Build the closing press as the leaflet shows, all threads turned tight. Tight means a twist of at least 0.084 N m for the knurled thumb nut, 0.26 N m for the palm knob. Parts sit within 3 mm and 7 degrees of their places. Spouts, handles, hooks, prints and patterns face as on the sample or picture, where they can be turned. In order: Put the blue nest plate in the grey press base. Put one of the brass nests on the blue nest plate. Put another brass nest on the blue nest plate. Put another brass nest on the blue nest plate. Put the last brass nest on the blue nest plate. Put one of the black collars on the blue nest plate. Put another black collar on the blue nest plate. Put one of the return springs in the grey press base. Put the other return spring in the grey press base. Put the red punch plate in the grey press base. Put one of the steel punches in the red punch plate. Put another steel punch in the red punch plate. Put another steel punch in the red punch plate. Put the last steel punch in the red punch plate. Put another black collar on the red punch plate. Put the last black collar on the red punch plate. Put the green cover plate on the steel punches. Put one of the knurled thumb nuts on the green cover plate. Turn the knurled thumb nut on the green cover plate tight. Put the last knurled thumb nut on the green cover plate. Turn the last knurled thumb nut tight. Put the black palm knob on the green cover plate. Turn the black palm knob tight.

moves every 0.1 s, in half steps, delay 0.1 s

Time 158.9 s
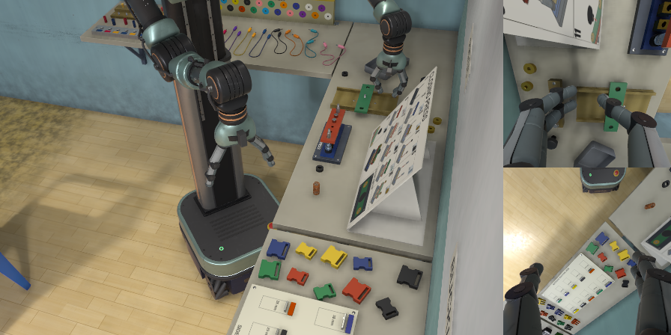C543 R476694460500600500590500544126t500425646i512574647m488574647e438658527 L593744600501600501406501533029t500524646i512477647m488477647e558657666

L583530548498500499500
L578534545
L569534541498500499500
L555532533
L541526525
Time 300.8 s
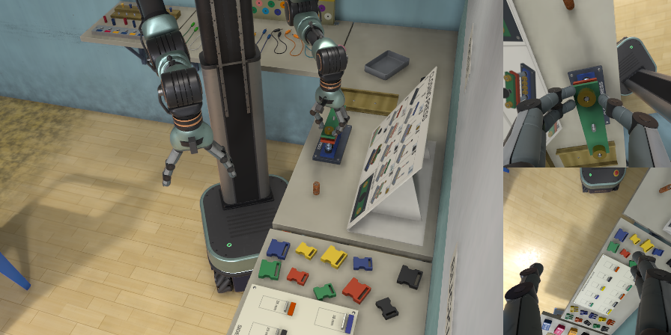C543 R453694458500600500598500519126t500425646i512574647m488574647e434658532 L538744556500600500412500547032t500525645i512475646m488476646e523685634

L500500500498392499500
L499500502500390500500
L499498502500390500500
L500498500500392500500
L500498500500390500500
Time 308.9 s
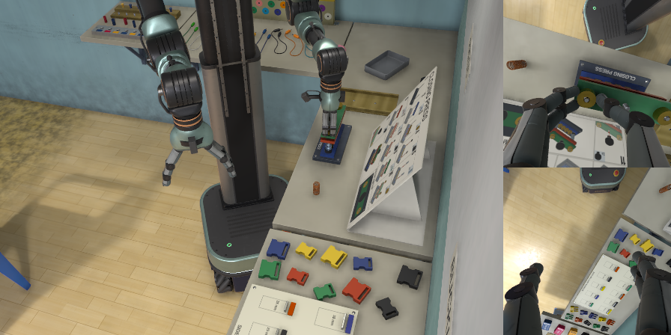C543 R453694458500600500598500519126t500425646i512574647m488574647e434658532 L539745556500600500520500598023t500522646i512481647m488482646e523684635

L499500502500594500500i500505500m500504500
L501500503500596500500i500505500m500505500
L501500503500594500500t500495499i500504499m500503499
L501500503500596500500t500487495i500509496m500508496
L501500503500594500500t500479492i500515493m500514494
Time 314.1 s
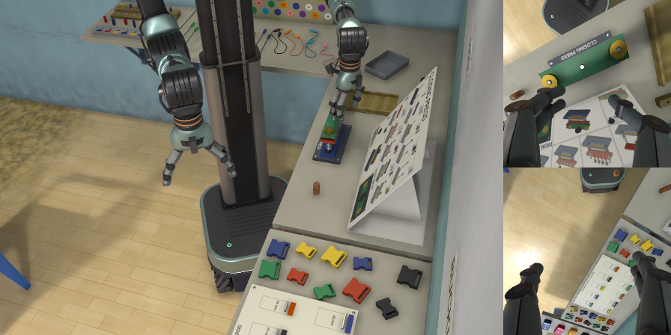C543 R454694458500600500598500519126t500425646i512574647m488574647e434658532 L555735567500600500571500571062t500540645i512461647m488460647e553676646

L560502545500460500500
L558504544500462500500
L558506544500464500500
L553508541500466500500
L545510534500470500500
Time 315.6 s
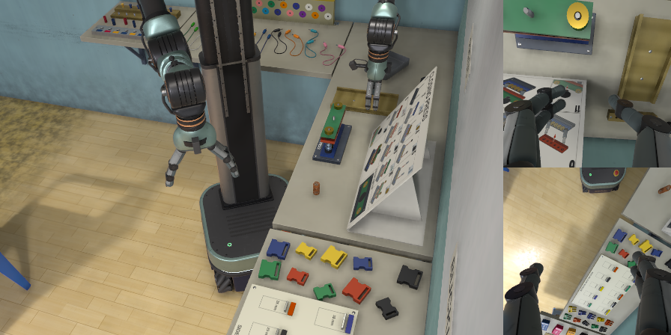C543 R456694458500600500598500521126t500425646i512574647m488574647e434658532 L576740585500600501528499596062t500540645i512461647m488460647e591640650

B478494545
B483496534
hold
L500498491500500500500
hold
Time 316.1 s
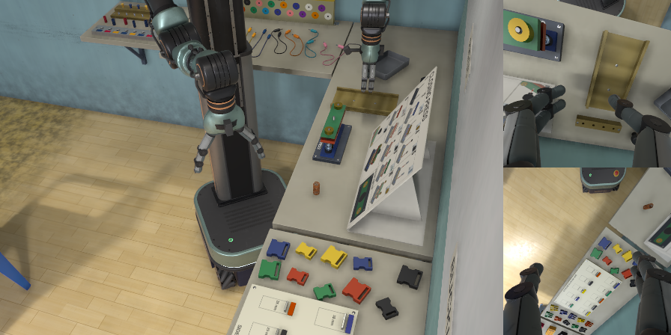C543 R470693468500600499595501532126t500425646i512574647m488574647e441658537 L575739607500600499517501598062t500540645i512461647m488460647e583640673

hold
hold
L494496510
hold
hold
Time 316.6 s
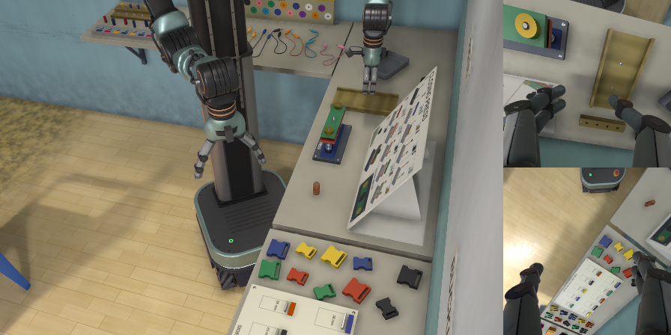C543 R470694466500600500595500532126t500425646i512574647m488574647e441658536 L576740605500600500518500598062t500540645i512461647m488460647e584639672

hold
hold
L500500500
L507504508500494500500
L515512518500486500500
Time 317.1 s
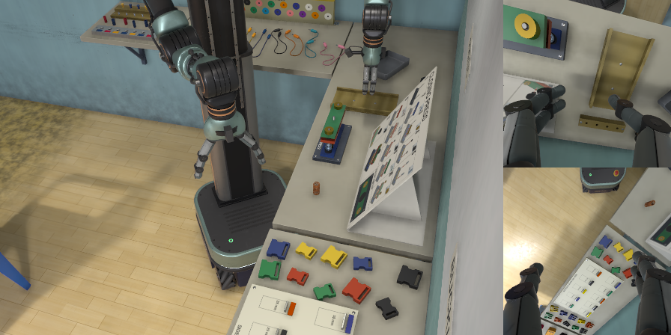C543 R470694465500600500595500532126t500425646i512574647m488574647e441658536 L576740605500600500517500598062t500540645i512461647m488460647e583639672

L533522527500476500500
L548528533500468500500
L557530538500464500500
L560532540499462497500
L559528542499462497500
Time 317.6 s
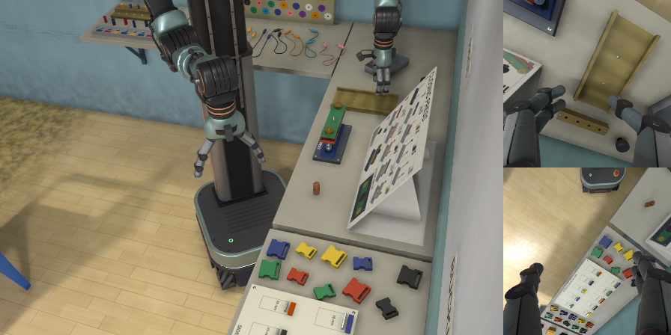C543 R470694466500600500595500532126t500425646i512574647m488574647e441658536 L587747612499600500492500600062t500540645i512461647m488460647e586635671

L558526544500462500500
L559522542500462500500
L562522541500460500500
L560518540501462498500
L561516543501464498500
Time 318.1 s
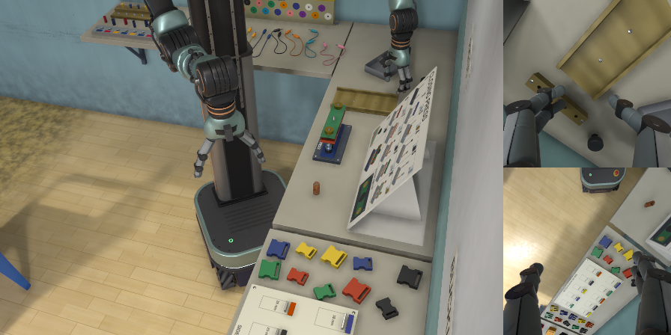C543 R470694466500600500595500532126t500425646i512574647m488574647e441658536 L604754623499600500458500591062t500540645i512461647m488460647e587634671

L561514543501464498500
L563512544500462500500
L561510543498462499500
L563508547499462497500
L564506545501462498500
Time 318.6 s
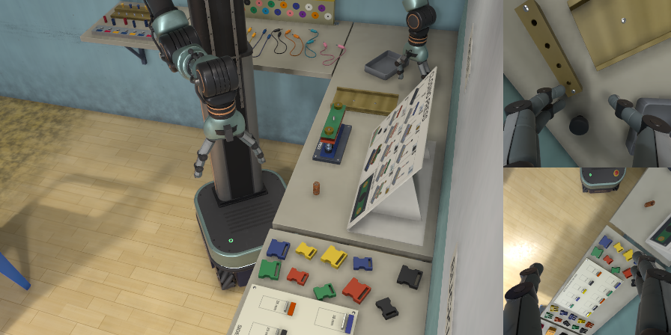C543 R470694466500600500595500532126t500425646i512574647m488574647e441658536 L620758634500600500430500571062t500540645i512461647m488460647e586637670

L563504544500462500500
L556502540500466500500
L548502533501472498500
L533502523501478498500
L519504515501486498500
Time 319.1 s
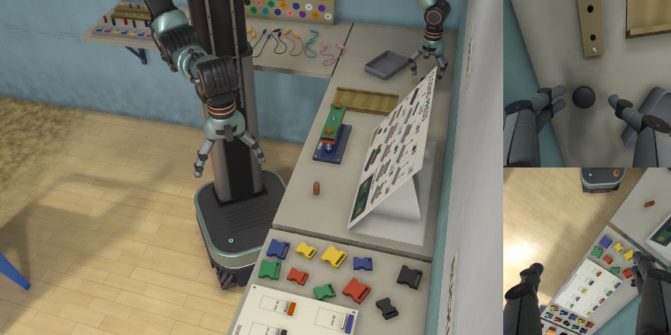C543 R470694466500600500595500532126t500425646i512574647m488574647e441658536 L636760644500600500412500547062t500540645i512461647m488460647e584644667

hold
hold
L497496501500500500500
hold
hold
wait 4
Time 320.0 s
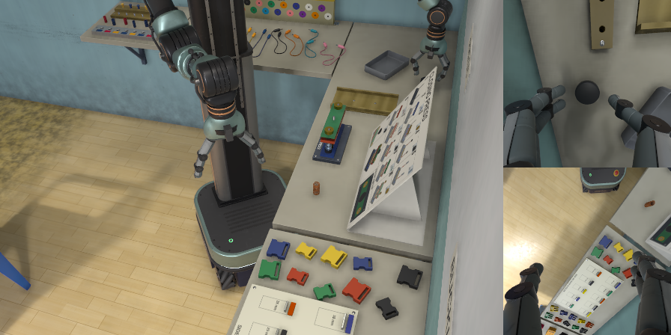C543 R470694466500600500595500532126t500425646i512574647m488574647e441658536 L637760645500600500410500543062t500540645i512461647m488460647e584646665

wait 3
L498502503t500495500i500505500m500505500
L497510505
L495522504i500505500m500505500
L496528503t500495500i500505500m500505500
L497522501t500496500i500505500m500505500
L496514500t500496500i500505500m500505500
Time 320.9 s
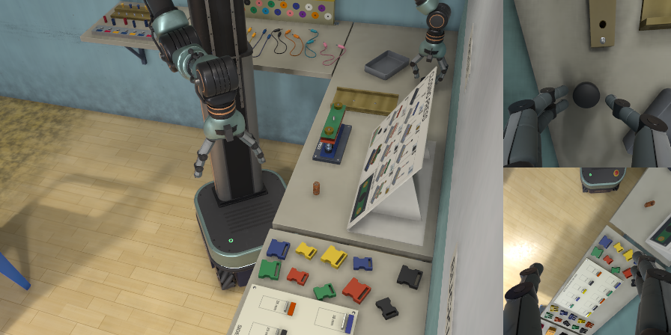C543 R470694466500600500595500532126t500425646i512574647m488574647e441658536 L637765645500600500410500543052t500535645i512466647m488465647e582651663

Lt500496500i500505500m500505500
L496500503t500496500i500505500m500505500
Lt500496500i500505500m500505500
Lt500496500i500505500m500505500
Lt500496500i500505500m500505500
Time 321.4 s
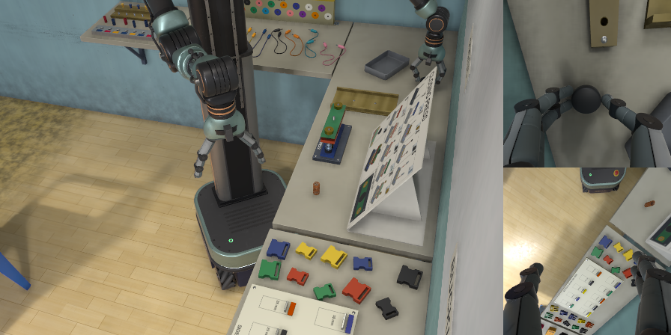C543 R470694466500600500595500532126t500425646i512574647m488574647e441658536 L637767645500600500410500543039t500529645i512473647m488472647e581654661

Lt500501500i500505500m500501500
Lt500496499i500503499m500504499
L499494502t500485496i500510497m500511497
L499484502500498500500t500475491i500516494m500518494
L496472495500494500500t500480494i500513496m500514496
L487464474500482500500i500515495m500516495
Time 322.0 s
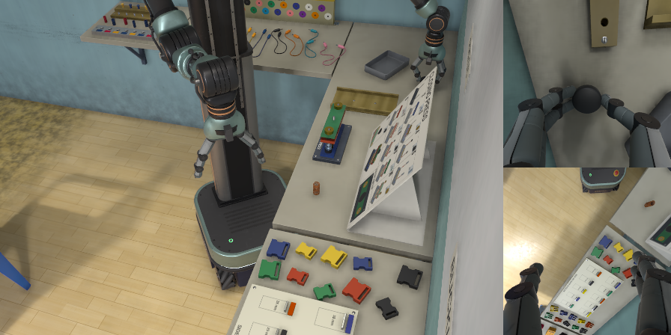C543 R470694466500600500595500532126t500425646i512574647m488574647e441658536 L637766645500600500410500543033t500526645i512476646m488475647e581653662

L476456452498472499500
L468458439498466499500
L462462436500462500500i500514496
L459466434500462500500t500480493i500515495m500517495
L456468435500462500500
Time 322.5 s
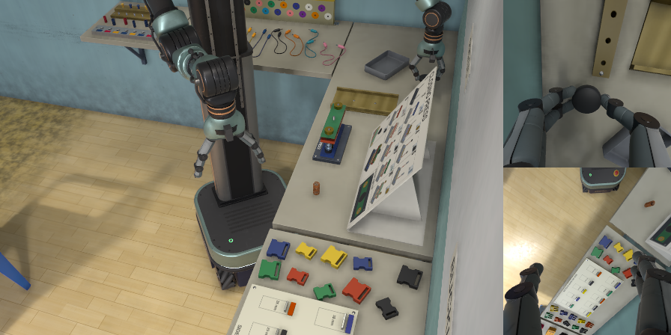C543 R470694466500600500595500532126t500425646i512574647m488574647e441658536 L631756633500600500402500520033t500526645i512477646m488475646e586641667

L453470435500460500500
L453470437499460502500i500516495
L450470438499462502500
L446470440500462500500t500478492m500518494
L443470441498460499500i500517495
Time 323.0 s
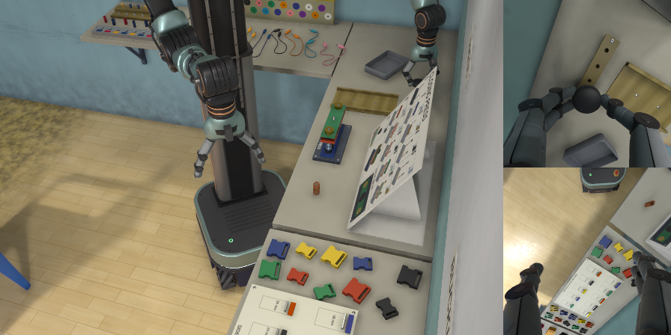C543 R470694466500600500595500532126t500425646i512574647m488574647e441658536 L620749616500600500401500486033t500526645i512477646m488475647e590635665

L442472443498460499500m500519494
L442474447500462500500t500477491i500518494
L439474445499462502500
L438474447499462502500
L434474450500462500500
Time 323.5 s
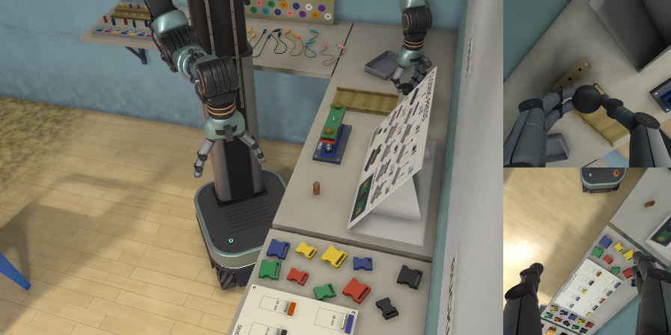C543 R470694466500600500595500532126t500425646i512574647m488574647e441658537 L605743601500600500411500454033t500526645i512477646m488475646e589638664

L433474452500462500500
L433476456500462500500
L432476458500462500500
L427476458500462500500
L427476459500462500500
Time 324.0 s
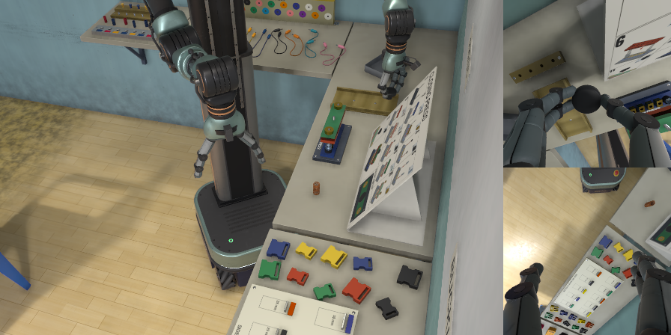C543 R470694466500600500595500532126t500425646i512574647m488574647e441658537 L589737589500600500432500426033t500526645i512477646m488475646e581652664

L425478463499462502500
L425478466498464499500
L424478467500464500500
L422478471500462500500
L421480473500462500500
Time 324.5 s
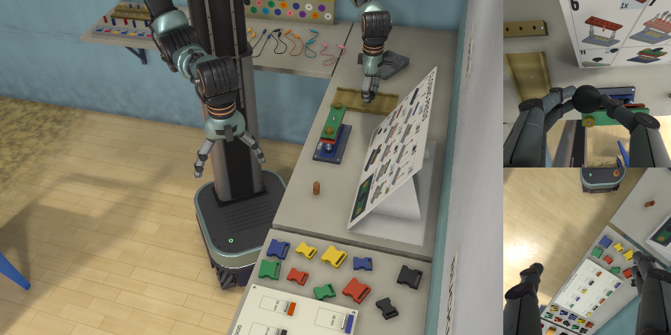C543 R470694466500600500595500532126t500425646i512574647m488574647e441658537 L570731579500600500461500408033t500526645i512477646m488475646e562671658

L420482476500462500500
L422484480500464500500
L426488484500468500500
L438492488500474500500
L456496494500482500500
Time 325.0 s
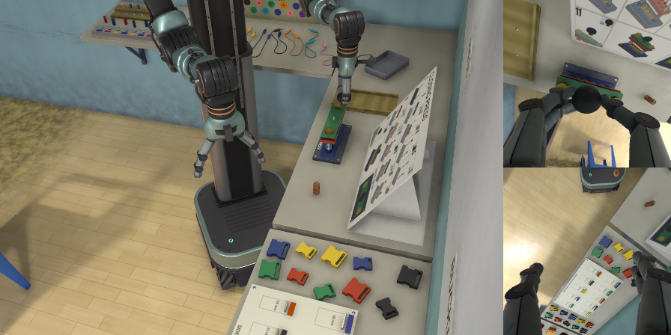C543 R470694466500600500595500532126t500425646i512574647m488574647e441658537 L550727573500600500493500400033t500526645i512477646m488475646e532685649

L475500500500488500500
L490502501
L497500501
hold
hold
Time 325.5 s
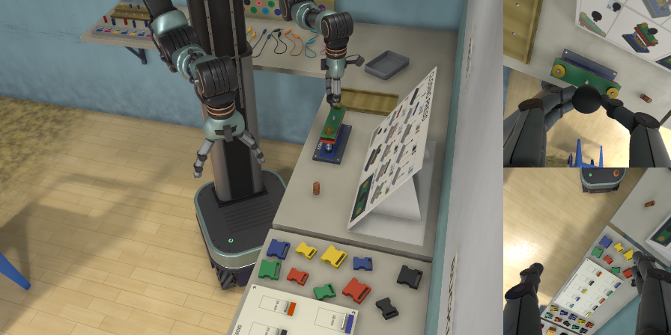C543 R470694466500600500595500532126t500425646i512574647m488574647e441658537 L544727571500600500503500400033t500526645i512477646m488475646e520686646

hold
hold
hold
L501500503
hold
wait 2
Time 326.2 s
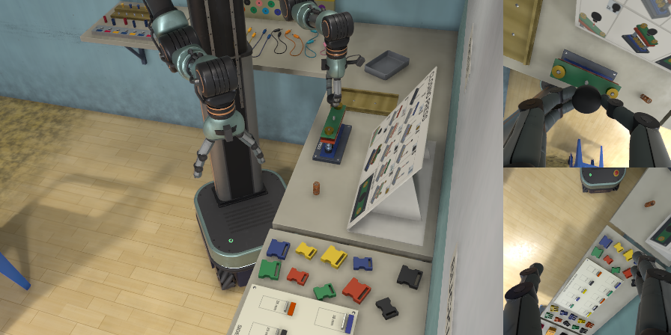C543 R470694466500600500595500532126t500425646i512574647m488574647e441658537 L544728571500600500502500400033t500526645i512477646m488475646e520686646

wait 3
L499504502
L501512503
L501522503
L501530503
L499534502
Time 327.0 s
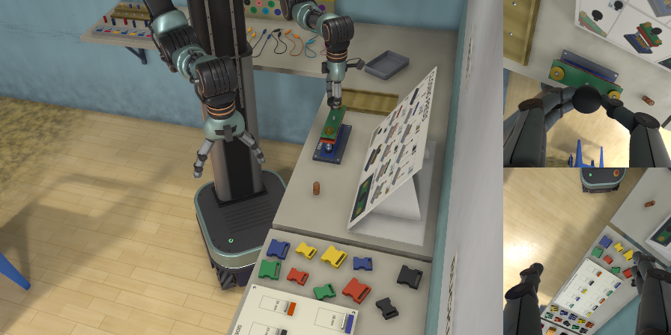C543 R470694466500600500595500532126t500425646i512574647m488574647e441658537 L544731572500600500502500400033t500526645i512477646m488475646e520685647

L499534502
L499528502
L499522502
L499518502
L499516502
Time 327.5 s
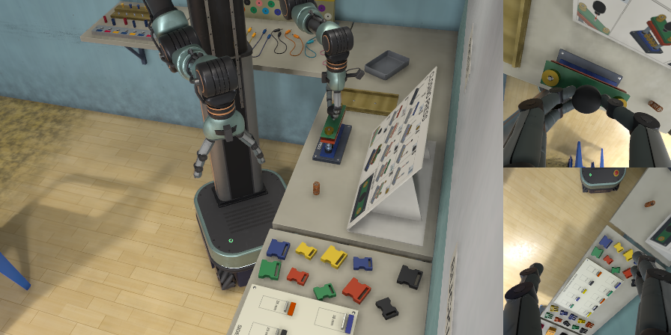C543 R470694466500600500595500532126t500425646i512574647m488574647e441658537 L544739572500600500502500400033t500526645i512477646m488475646e520685648

hold
hold
Lt500474490i500520493m500521493
Lm500522493
L499500502500508500500
L499500502500546500500
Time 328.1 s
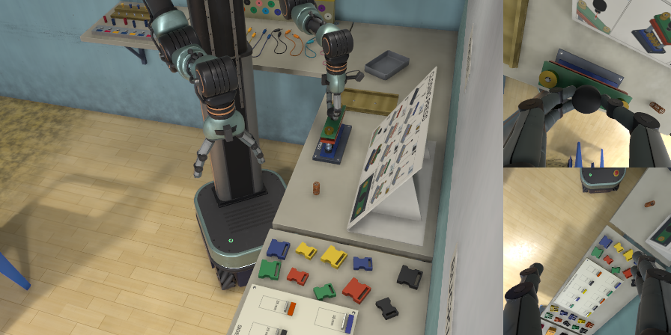C543 R470694466500600500595500532126t500425646i512574647m488574647e441658537 L544741572500600500502500400032t500526645i512477646m488475646e520685648

L499500502500588500500
L497500501501610498500
L497500501501616498500
L497500501500616500500
L499500502500618500500
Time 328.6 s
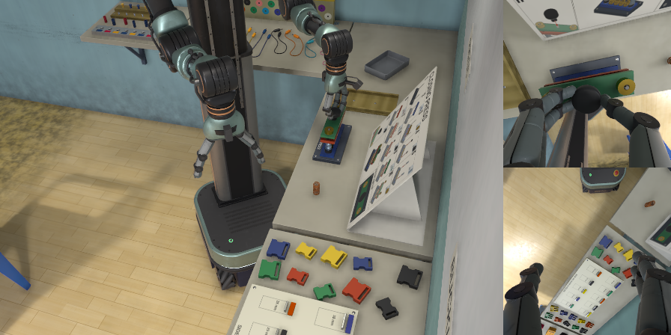C543 R470694466500600500595500532126t500425646i512574647m488574647e441658537 L544741571501600500436500423032t500526645i512477646m488475646e519685647

L499500502500620500500
L499500502500618500500
L499500502500618500500
L499500502500618500500
L498500503500616500500
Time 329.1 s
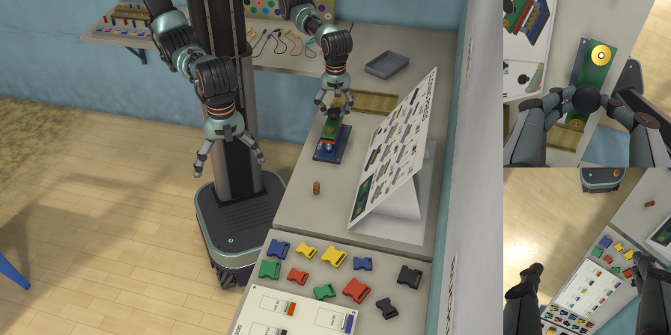C543 R470694466500600500595500532126t500425646i512574647m488574647e441658537 L544741571500600500401500517032t500526645i512477646m488475646e519685647

L498500503500618500500
L499500502500614500500
L498500503500618500500
L498500503500618500500
L499500502500616500500
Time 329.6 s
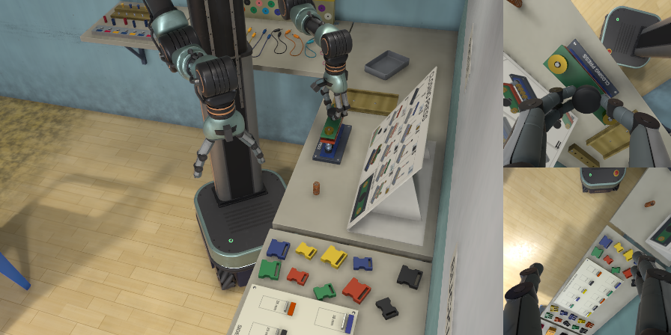C543 R470694466500600500595500532126t500425646i512574647m488574647e441658536 L544741572500600500464500593032t500526645i512477646m488475647e519685647

L499500502500616500500
L499500502500616500500
L501500503500618500500
L501500503500616500500
L499500502500616500500
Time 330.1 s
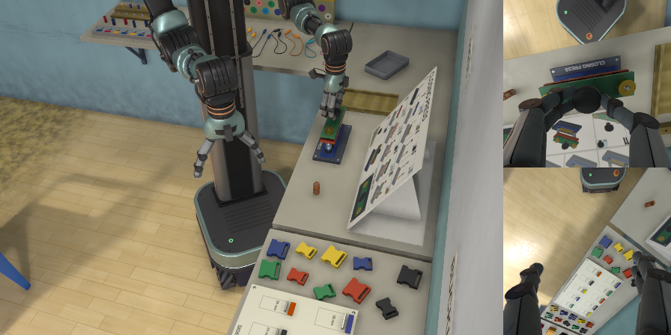C543 R470694466500600500595500532126t500425646i512574647m488574647e441658536 L544741572500600500562500578032t500526645i512477646m488476647e519685648

L499500502500618500500
L499498502500616500500
L501498503500618500500
L500500500500618500500
L500500500501618498500
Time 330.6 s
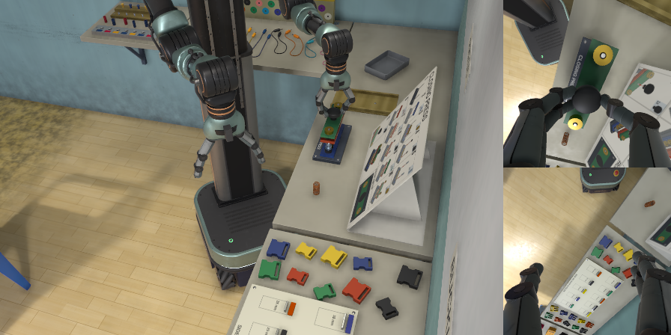C543 R470694466500600500595500532126t500425646i512574647m488574647e441658536 L544741572500600500599500486032t500526645i512477646m488476647e520685648

L500498500500616500500
L499498502500608500500
L499500502500570500500
hold
hold
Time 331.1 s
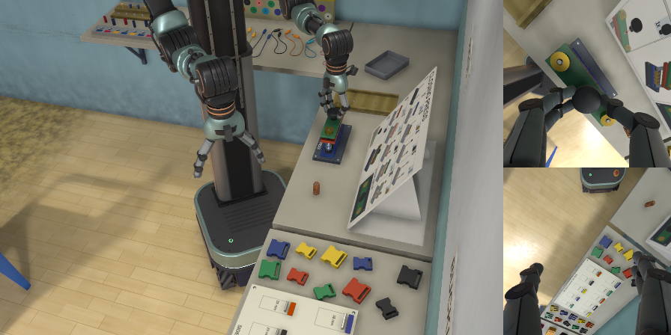C543 R470694466500600500595500532126t500425646i512574647m488574647e441658537 L544741572500600500549500413032t500526645i512477646m488476647e520685648

L499498502500500500500
Lt500480493i500515495m500517495
L499500502500498500500t500493499i500505499m500506499
L499500502500494500500t500501500i500499500m500499500
L499500502500492500500t500502500i500498500m500498500
L499500502500486500500t500503500i500497500m500497500
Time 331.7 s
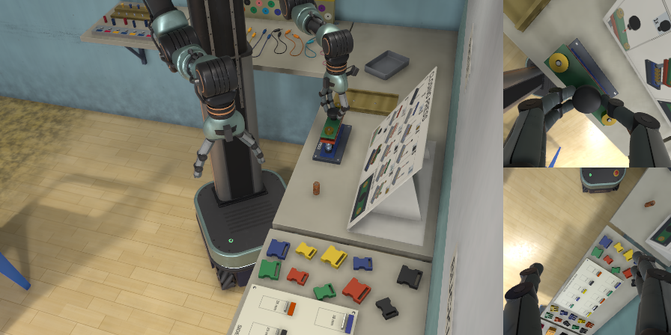C543 R470694466500600500595500532126t500425646i512574647m488574647e441658537 L544741572500600500549500413035t500528645i512476647m488474647e520685648

L499500502500452500500t500504500i500496500m500496500
L498500503500416500500t500506500i500492500m500493500
L498498503500396500500m500495500
L496498503501390498500t500502500i500496500m500497500
L497498501501392498500
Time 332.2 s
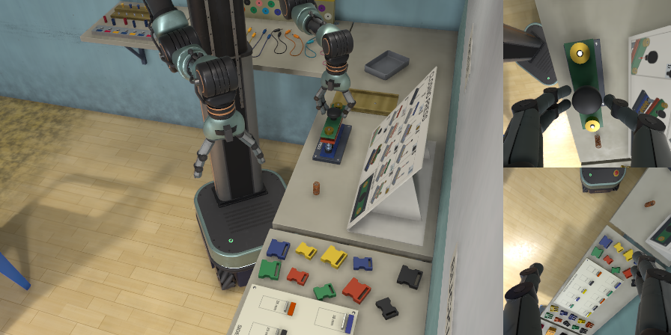C543 R470694466500600500595500532126t500425646i512574647m488574647e441658537 L544741572500600500590500457048t500534645i512468647m488468647e520685648

L497498501498390499500
L499498502498390499500
L499498502500390500500
L497498501500392500500
L497498501500390500500
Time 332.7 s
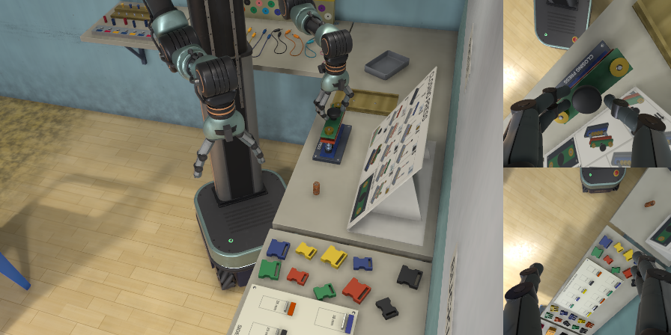C543 R470694466500600500595500532126t500425646i512574647m488574647e441658537 L544741572500600500586500551048t500533645i512468647m488468647e519685648

L497498501500392500500
L500498500500390500500
L499500502498390499500
L499500502498392499500
L497498501500390500500
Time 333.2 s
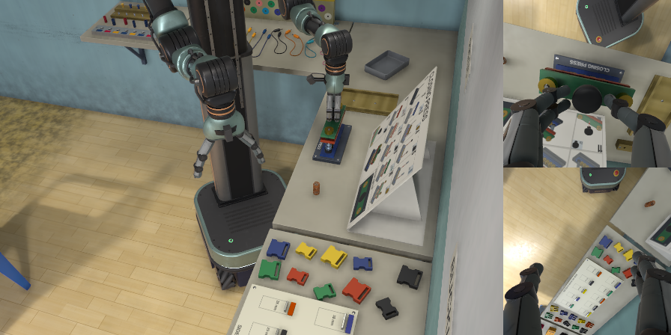C543 R470694466500600500595500532126t500425646i512574647m488574647e441658537 L544741572500600500506500600048t500533645i512468647m488468647e519685647

L498498499500390500500
L500498500500392500500
L500498500500392500500
L500498500500392500500
L499498502500390500500
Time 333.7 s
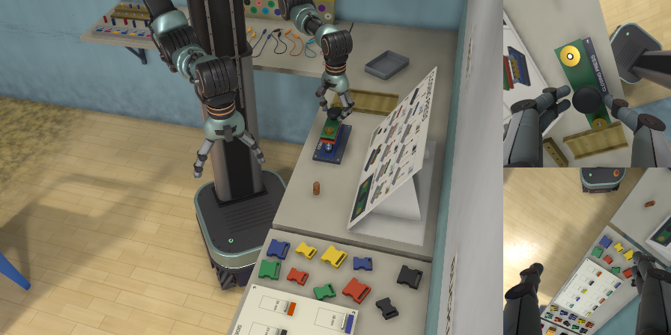C543 R470694466500600500595500532126t500425646i512574647m488574647e441658537 L544741571500600500420500561048t500533645i512468647m488468647e519685647

L501498503500392500500
L501498503501392498500
L502500501501392498500
L500500500498392499500
L501498503498390499500
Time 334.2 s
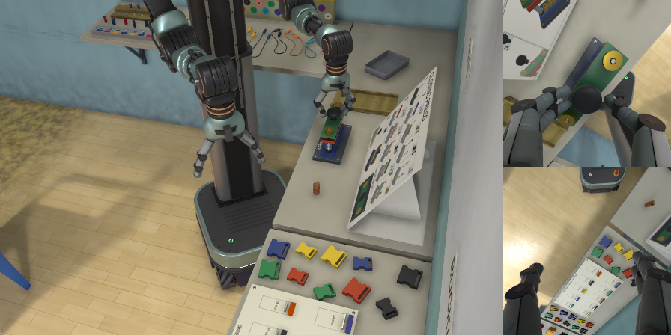C543 R470694466500600500595500532126t500425646i512574647m488574647e441658537 L544741571500600501405500469048t500533645i512468647m488468647e519685647

L500498504500390500500
L501498503500392500500
L499498502500392500500
L499498502500390500500
L498498503500400500500
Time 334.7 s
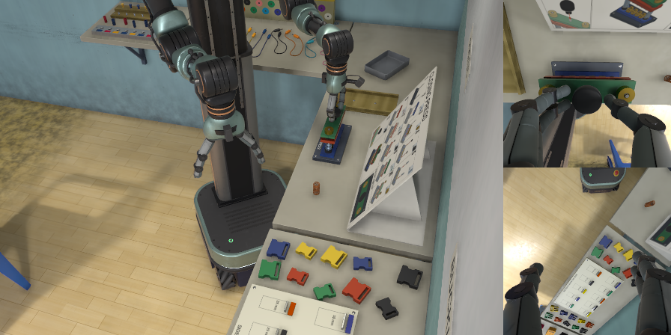C543 R470694466500600500595500532126t500425646i512574647m488574647e441658537 L544741571500600500473500404048t500533645i512468647m488468647e520685647

L498498503501436498500
L499498502501476498500
hold
hold
L499500502500502500500t500496500i500504500m500505500
L499500502500506500500i500505500
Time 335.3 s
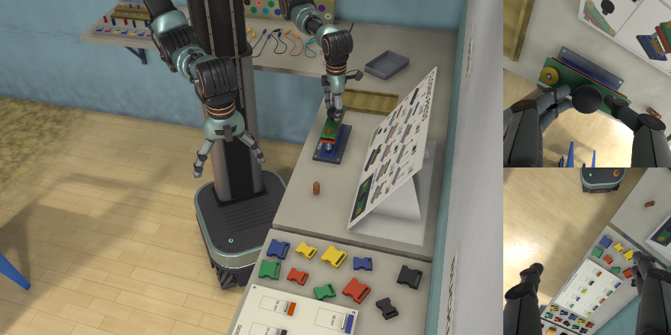C543 R470694466500600500595500532126t500425646i512574647m488574647e441658537 L544741572500600501511501401048t500533645i512468647m488468647e519685647

L499498502498508499500t500495500i500505500m500505500
L499498502498514499500t500495500i500505500m500506500
L499498502500548500500i500505500m500506500
L499498502502584501500t500501500i500505500m500502500
L499500502500602500500t500501500i500505500m500500499
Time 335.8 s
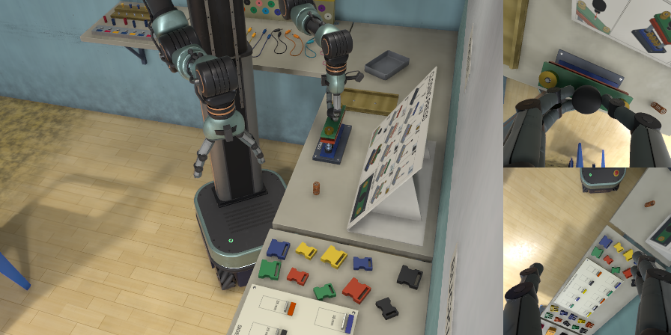C543 R470694466500600500595500532126t500425646i512574647m488574647e441658537 L544741572501600500494500400037t500528645i512474647m488474647e519685647

L497500501499606502500t500494499i500503499m500505499
L497498501499610502500t500483495i500510497m500513496
L498498499500608500500t500474491i500516494m500519494
L497500501500608500500t500480493i500514495m500516495
L497498501500608500500
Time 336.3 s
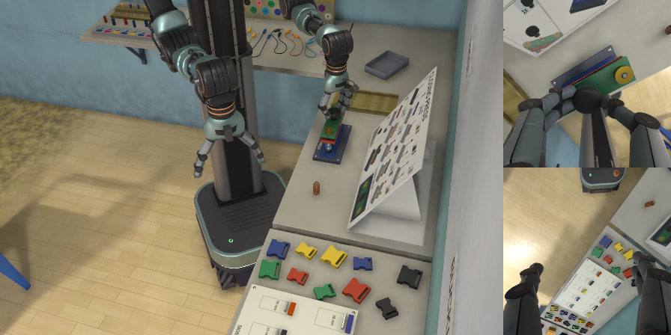C543 R470694466500600500595500532126t500425646i512574647m488574647e441658537 L544741571500600500415500447034t500527645i512476646m488475647e519685647

L497498501500610500500t500480493i500515495m500517495
L497498501500610500500t500477492i500517495m500519494
L498498503500610500500t500475490i500519494m500521493
L498498503500608500500t500474489i500520493m500522492
L498500503500608500500t500476491i500518494m500520494
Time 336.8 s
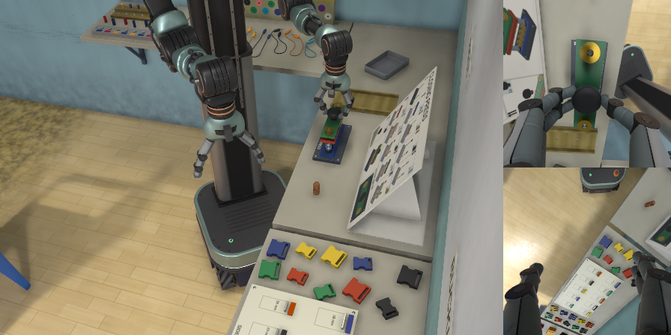C543 R470694466500600500595500532126t500425646i512574647m488574647e441658537 L544741571500600500408500540033t500526645i512477646m488475647e519685647

L499500502500608500500t500478492i500517495m500519494
L499498502500612500500t500482494i500514496m500516495
L499498502500610500500
L498500503502610501500
L499500502502608501500t500479493i500516495m500518495
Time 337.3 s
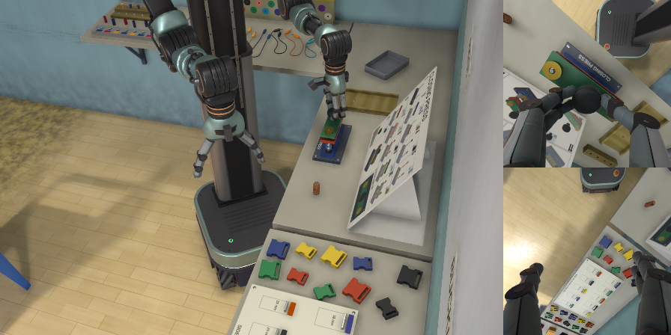C543 R470694466500600500595500532126t500425646i512574647m488574647e441658537 L544741572501600500482500598033t500526645i512477646m488475647e518685647

L499498502500608500500t500481494i500514496m500516496
L501498503500610500500
L501500503500610500500
L501500503500608500500t500478492i500516495m500518494
L501500503500610500500t500481494i500514496m500516496
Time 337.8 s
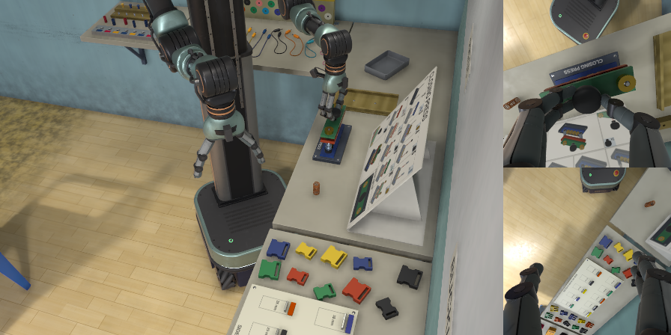C543 R470694466500600500595500532126t500425646i512574647m488574647e441658536 L544741572500600500571500571033t500527645i512477646m488475647e519685648

L501498503500610500500t500478492i500516495m500518494
L501498503500610500500t500476491i500518494m500520494
L500500500500608500500t500477492i500517495m500519494
L500500500501608498500t500481494i500514496m500516496
L500498500501610498500
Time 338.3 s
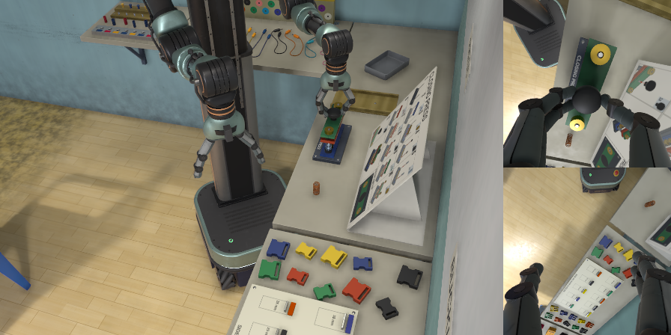C543 R470694466500600500595500532126t500425646i512574647m488574647e441658536 L544741572500600500598500481033t500527645i512477646m488475647e520685648

L500500500500610500500t500479492i500516494m500518494
L500500500500602500500t500476491i500518494m500520493
L499500502500564500500t500474489i500520493m500522492
L499498502500526500500t500476491i500518494m500520494
Lt500481494i500513496m500516496
